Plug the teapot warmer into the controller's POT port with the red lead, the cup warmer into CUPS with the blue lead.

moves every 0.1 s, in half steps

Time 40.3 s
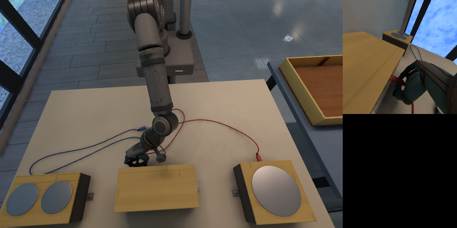C559 R466643279499590457400499501002t513529590i515549591m505538552e479558364

R500498506
R499498507t505522485
hold
hold
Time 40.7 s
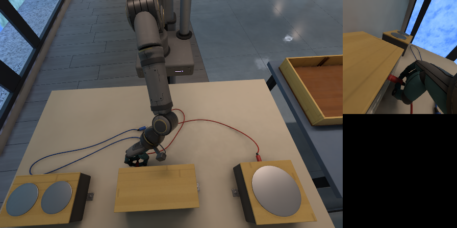C559 R466643280500590457400500500002t514529590i515548591m505538552e479557365

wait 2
Rt501512493i502488493
Rt499500500i500499500
R500498500t500499500i499500500
Rt500499500i498501500
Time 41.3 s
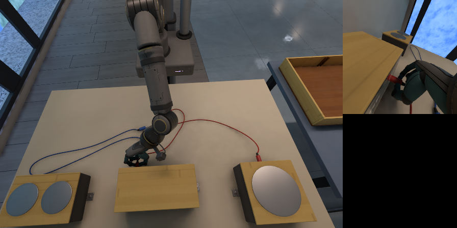C559 R466643280500590457400500500004t514527591i516550592m505538552e479557365

Rt500498499i499501499
R499496503t500498499i500502499
R498482516t500494500i500507499m500499504
R496464532500494500500t500496500i499508499m500500505
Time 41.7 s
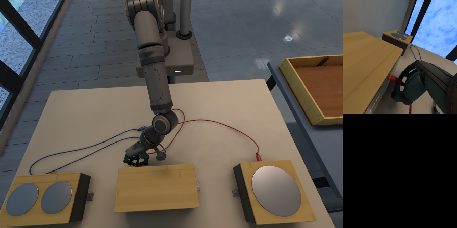C559 R466642280500590457400500500009t514524590i515553591m505537553e479556365

R493446551500480500500i499505500m500500505
R489442561500462500500i499501500m500500505
R485454558502444499500i500499501m500500504
R482472551502432499500m500499504
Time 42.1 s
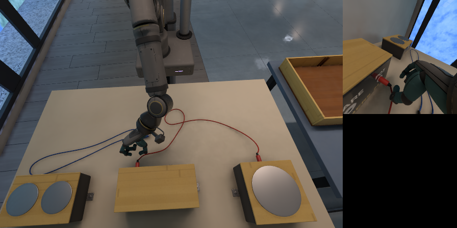C559 R465634288506590457401499484013t514522590i514557591m505537560e476544375

R484492539502426499500
R484502530500424500500m500500501
R487508527500422500500
R487510527502422499500e436486529
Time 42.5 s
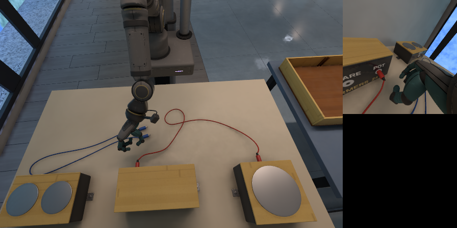C559 R463633294522590463415499447013t514522590i514557592m505537562e472537382

R486514530504422498500
R486514528504422498500
R486512523502420499500
R486506519499420498500
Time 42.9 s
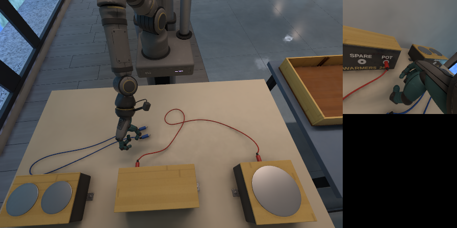C559 R462636299535591478445501417013t514522590i514557592m505537562e456538386

R485502517497420499500
R485500515497422497500
R485500515497422497500
R485504517497422497500
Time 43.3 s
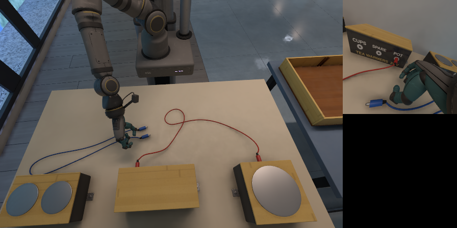C559 R461637303541591495485501401013t514522590i514557592m505537562e435547392

R487508516497426499500
R492514516497430499500
R500522515497440499500
R506528515499452498500
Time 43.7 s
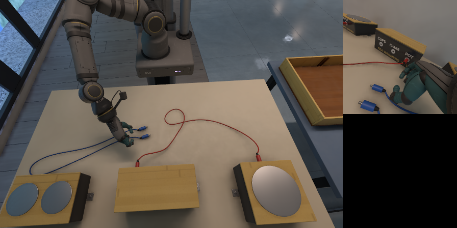C559 R459639306541591510523500403013t514522590i514557592m505537562e425558394

R511528511499466498500
R512526508500478500500
hold
hold
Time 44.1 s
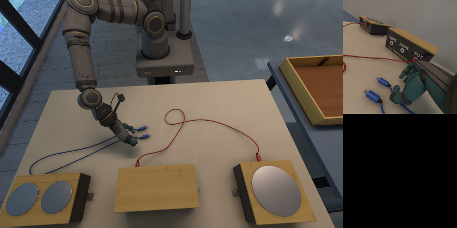C559 R461643308539591516538500408013t514522590i514557592m505537562e423564392

R502502499
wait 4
R502500499
hold
hold
R512508504
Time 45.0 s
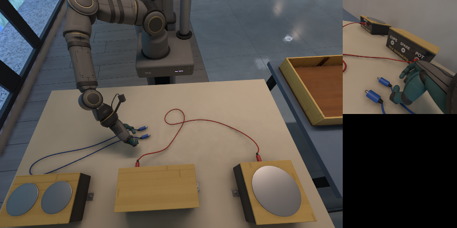C559 R461644308539591516539500408013t514522590i514557592m505537562e423564391

R525516507
R534524510
R536528509
R529530507
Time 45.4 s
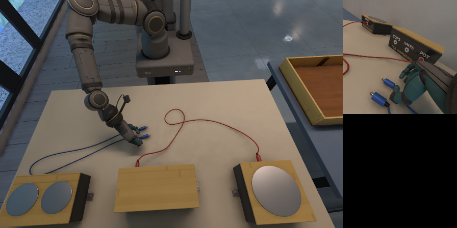C559 R466647309539591516539500408013t514522590i514557592m505537562e423565390

R522532506
R512528504
R505520502t500502501i500497500
R502512499t501504501i501495500
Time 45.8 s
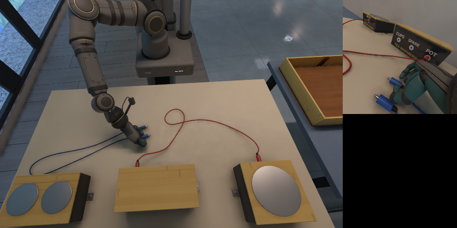C559 R468651310539591516539500408012t514522590i514556592m505537562e423567389

R500508500i501495500
Rt500504500i501495500
R500504500i501495500
Ri500495500
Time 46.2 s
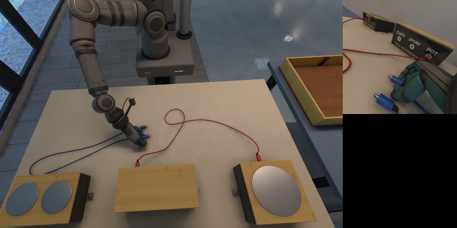C559 R468652310539591516539500408006t515526591i515551592m505537562e423567389

Rt500499499i500498499
Rt500502498i500496497m500500499
Rt500506497i501494496m500500497
Rt500507496i501493496
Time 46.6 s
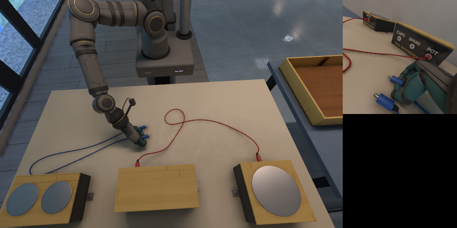C559 R468653310539591516539500408004t515526590i515548591m505537561e423568389

Rt501509497i502492497m500500497
R500496500m500500497
R500490500
R502476499500502500500i500492496m500500497
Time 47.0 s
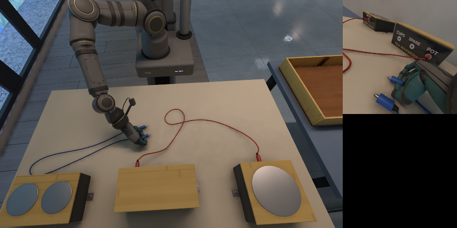C559 R468652310539591516539500408003t514527590i517548592m506537557e423567389

R504454498500506500500
R513440495500518500500
R525438492500538500500m500500498
R537450489502556499500
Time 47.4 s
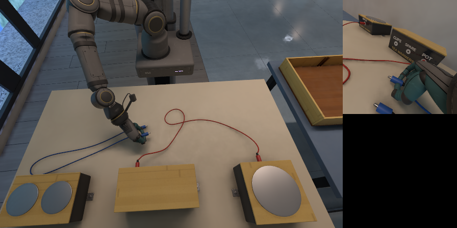C559 R469646309540591514534500406003t514527590i515548592m506537555e425560391

R546468490502570499500
R551484487502578499500m500501499
R553494487500582500500
R553496487498584501500
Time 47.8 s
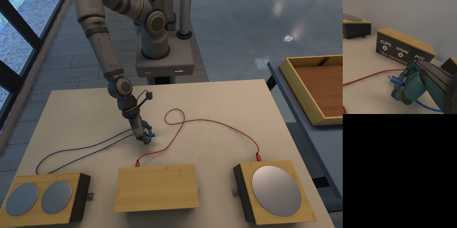C559 R477641307543590498492501400003t514527590i515548592m506538553e438547389

R553496487498584501500e650438464
R552494485498584501500e649456468
R552494485499584503500e637474471
R554496484499584503500e618492470
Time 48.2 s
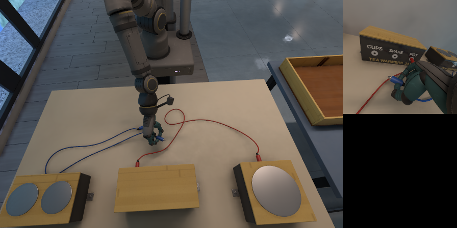C559 R486640304538590479450500414004t514527590i515548592m506538553e460538383

R557498485501584502500e596510466
R557500487501584502500e576526459
R559502486503584501500
R558504484503582501500
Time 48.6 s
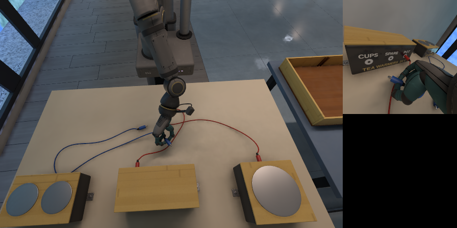C559 R493640300524590463417500445004t514527590i515548592m506538553e473541378

R556508479503578501500
R549512473503568501500
R539514464503558501500
R530516462502542499500
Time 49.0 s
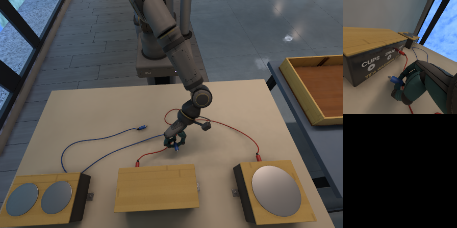C559 R501641296508591458402500481004t514527590i515548592m506538553e482551369

R516514465500528500500
R507512475500516500500
R501506487
hold
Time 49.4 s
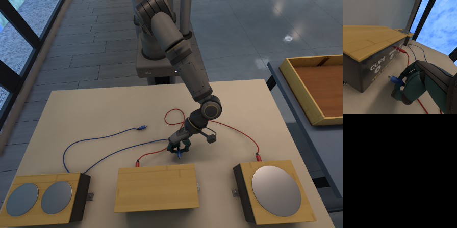C559 R503643292503591458400500494004t514527590i515548592m506538553e486558365

R498500496
hold
hold
hold
hold
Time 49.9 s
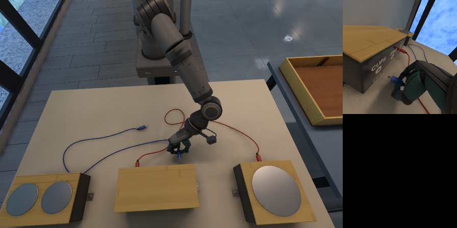C559 R503643291502591458400500494004t514527590i515548592m506538553e486558365

hold
R498498486500504500500
R499498472500510500500
R501498465
R502498464
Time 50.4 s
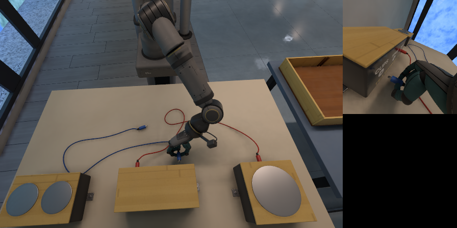C559 R503643288501591458400500497004t514527590i515548592m506538553e487561364

R501498471
R501498476
R499498483
hold
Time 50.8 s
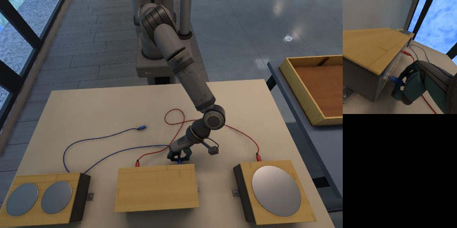C559 R503643284500591458400500498003t514527590i515548592m506538553e488565362

R500498494
hold
hold
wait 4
Rt503514493i503487491
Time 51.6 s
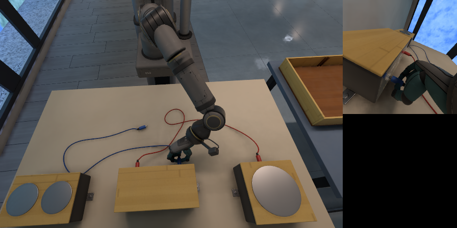C559 R503643284500591458400500498003t514527590i515548592m506538553e488565362

R500500496t504521487i505481485m500500501
R501500493499502498500t504522486i505480484
R502498488t504523486i505479484m500500499
R503498486m500500499
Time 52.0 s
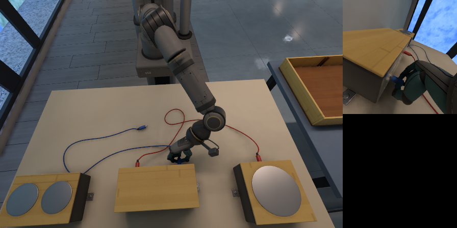C559 R504643283501591458400500499002t514528590i515548591m506538553e488566362

R501498482500502500500
R503498481t505522486
R502498480500502500500
R502498480
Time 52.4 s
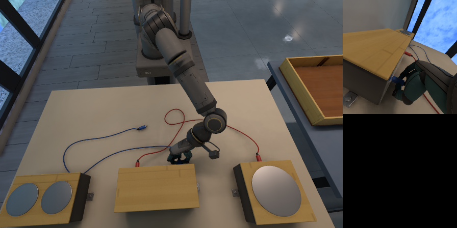C559 R504643281500591458400500500002t513529589i515548591m506538553e489568361

R501500482
hold
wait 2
R500498496
R500498504
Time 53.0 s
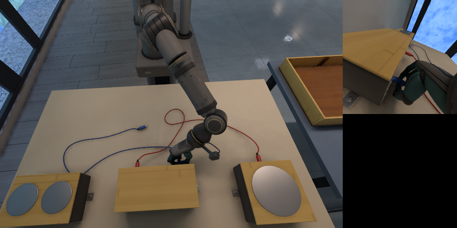C559 R504643281500591458400500501002t512529589i515548591m506538553e490569361

R499498507
R499498507
hold
R500498504500500500500
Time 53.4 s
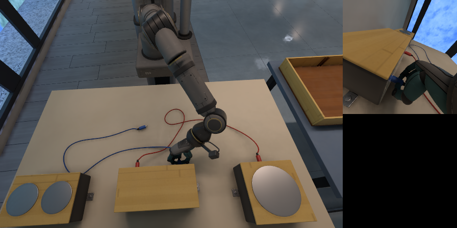C559 R504643282500591458400500500002t514528590i516548591m506538553e489567361

hold
Rt503522485
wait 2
Rt501512493i502488493
R501498502t501500500i500499500
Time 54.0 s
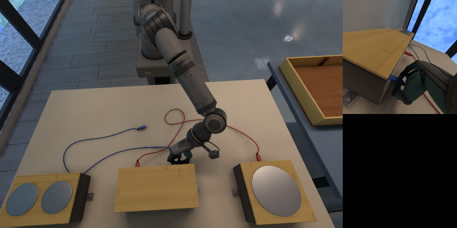C559 R504643282500591458400500501003t514528590i516548592m506538553e489567361

R500498500t500499500i499500500
Rt500499500i499501500
Rt500499499i500501499
R500498504t500498499i500502499
R496482517500498500500t499493500i499507499m500499504
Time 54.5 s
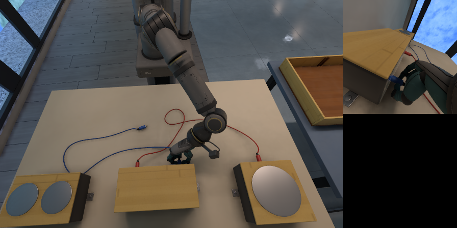C559 R504643282500591458400500500007t515525590i515551592m506538553e489567361

R490462534500494500500t500495500i499508499m500500505
R477444553500478500500t500498501i499505500m500500505
R460440564500462500500m500500505
R443454565500442500500i500499501m500499504
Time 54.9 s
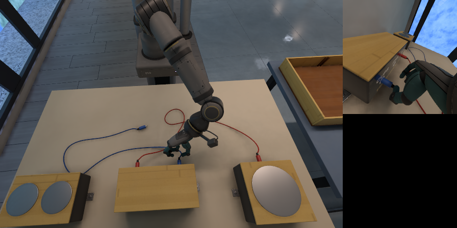C559 R502636288504590457400500491014t514521591i514558591m506537559e484556366

R433472558500430500500t500501500m500499503
R427492548503422501500m500500502
R426504542503420501500
R427508537503420501500
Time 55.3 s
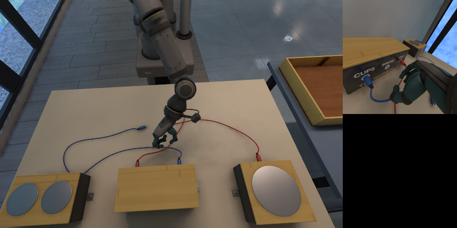C559 R493633295517590460409499459012t514522591i514557592m506536562e474540378

R428510535502420499500
R430510534502420499500
R430512536502418499500
R431514537504418498500
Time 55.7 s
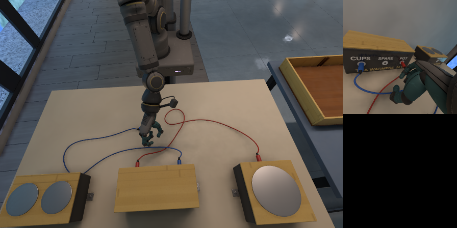C559 R482634301532590471435499424012t514522591i514557592m506537562e465535386

R430514536504418498500
R430510534502418499500
R427504528499418498500
R426502526497418499500e352584555
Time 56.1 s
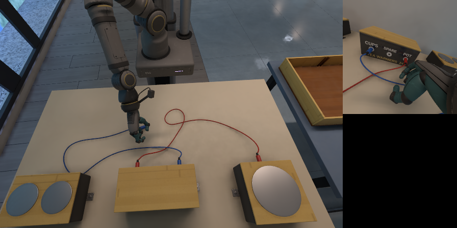C559 R471637308541591493479502402012t514522591i514557592m506537562e441541393

R428502524497420497500
R435508525497422497500
R445514523497428497500
R460522523497438499500
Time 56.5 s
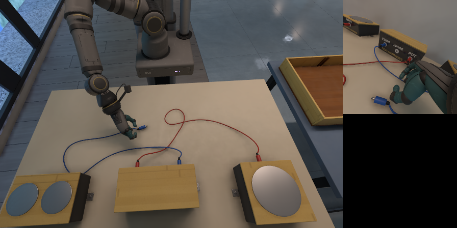C559 R461638313541591509521500402012t514522591i514557592m506537562e424555399

R475528519500450500500
R491530515500464500500
R502526510502476499500
R504518505
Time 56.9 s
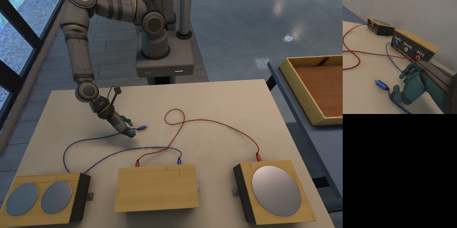C559 R458643316538591518543500410012t514522591i514557592m506537562e420563398

hold
hold
hold
hold
R511508506500504500500
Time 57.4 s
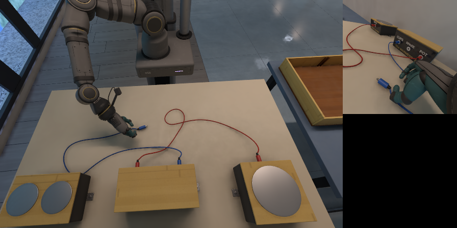C559 R458644317538590520546500411012t514522591i514557592m506537562e420564397

R521516513498508501500
R528522521498512501500
R529526523500514500500
R525528518500510500500
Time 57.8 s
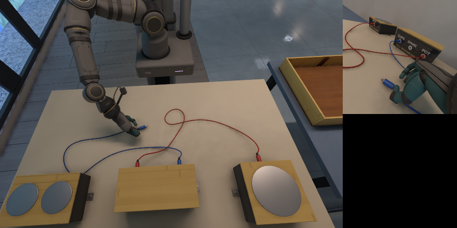C559 R462647319539591517541500409012t514522591i514557592m506537562e420563398

R518532512
R510528504
R505522502t500502500i500497500
Rt500504500i500495500
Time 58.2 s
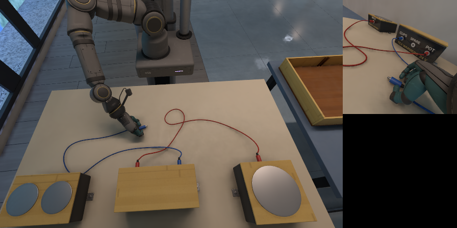C559 R464651320539591516539500408012t514522591i514556592m506537562e419564398

R500508500t500504500i501495500
Rt500503500i501495500
Rt500502500i501495500
R500502500t500502500i500495500
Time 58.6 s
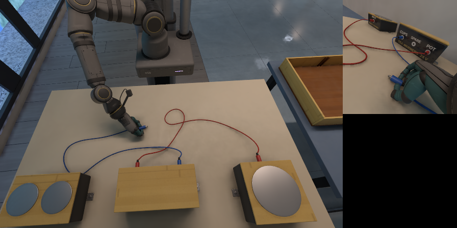C559 R464652320539591516539500408005t514526591i515551592m506537562e419565398

Rt500499499i500498499
Rt501503498i501496497m500500498
Rt501507496i502493495m500500497
hold
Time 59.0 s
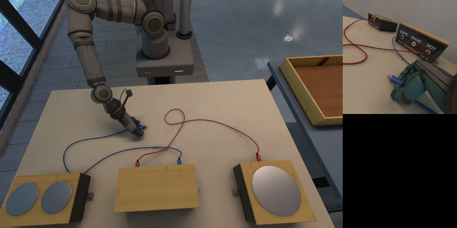C559 R464653320539591516539500408004t515526590i516548591m506537560e419565398

Rt501508497i501492497m500500497
R501496497
R501490497m500500497
R499476498500502500500t501508497
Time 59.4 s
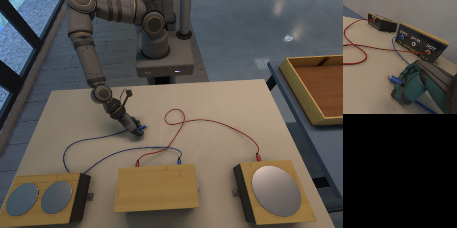C559 R464652320539591516539500408003t515527590i516548592m506537558e419565397

R493456499500506500500
R477438492500518500500m500500498
R456430484500538500500
R434436476500556500500
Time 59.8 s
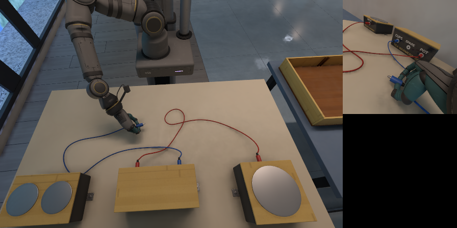C559 R461644319540591513532500405003t515527590i516548592m506537555e421559401

R418450469500570500500m500501498
R410464466500578500500
R405474464500582500500
R402480463500584500500
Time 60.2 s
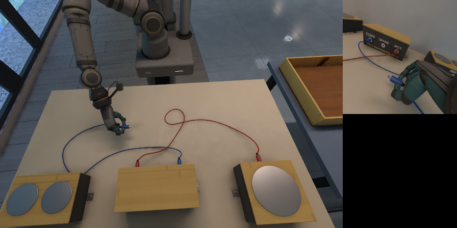C559 R448637314542591497493500400004t515527590i516548592m506538553e425550405

R402486463500584500500
R399492460500584500500
R396498459500584500500
R391502457501584502500
